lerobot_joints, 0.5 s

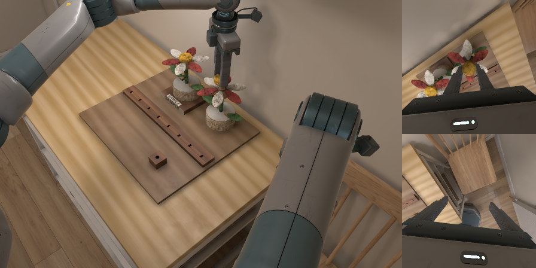R joints 109 5 -94 64 -73 96 -121, 682 29 277, 0 0 -100, 0 -100 0, 128. L joints 110 62 -104 77 98 -96 26, 624 554 200, -1 0 -100, 21 -98 0, 40. Torso joints 621. Base. Camera 495 -268 862, 6 67 -74, 100 -8 0
{"right_j1.pos": 108.6, "right_j2.pos": 4.8, "right_j3.pos": -93.5, "right_j4.pos": 63.6, "right_j5.pos": -72.7, "right_j6.pos": 96.4, "right_j7.pos": -120.8, "right_grip.pos": 100, "left_j1.pos": 110.1, "left_j2.pos": 62.1, "left_j3.pos": -104.5, "left_j4.pos": 77.0, "left_j5.pos": 98.5, "left_j6.pos": -95.6, "left_j7.pos": 26.1, "left_grip.pos": 32, "t1.pos": 621.1, "forward.pos": 0.0, "left.pos": 0.0, "turn_left.pos": 0.0}

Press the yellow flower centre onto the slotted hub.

{"right_j1.pos": 108.6, "right_j2.pos": 4.8, "right_j3.pos": -93.5, "right_j4.pos": 63.6, "right_j5.pos": -72.6, "right_j6.pos": 96.4, "right_j7.pos": -120.8, "right_grip.pos": 100, "left_j1.pos": 109.0, "left_j2.pos": 61.6, "left_j3.pos": -104.3, "left_j4.pos": 76.0, "left_j5.pos": 98.2, "left_j6.pos": -94.4, "left_j7.pos": 23.8, "left_grip.pos": 19, "t1.pos": 621.2, "forward.pos": -0.1, "left.pos": 0.0, "turn_left.pos": 0.0}
